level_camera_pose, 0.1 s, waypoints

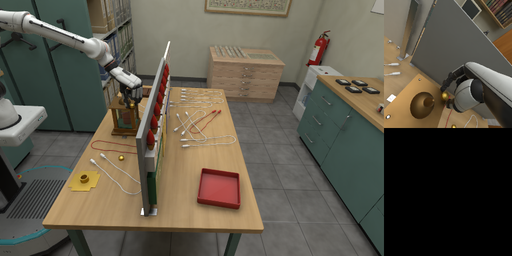R -272 561 996, -3 100 -9, 100 3 1, 2, tips 2 49 176, 40 82 178, 8 62 100, -14 57 89, -30 58 80. Base. Camera 753, 3 57 82, 100 -6 0
R432640499497600491600503501002t500500500i500500500m500500500r500500500l500500500 B500500500

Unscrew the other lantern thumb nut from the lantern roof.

R432640499497600491600503501017t519490500i483509500m500500499 B500501500
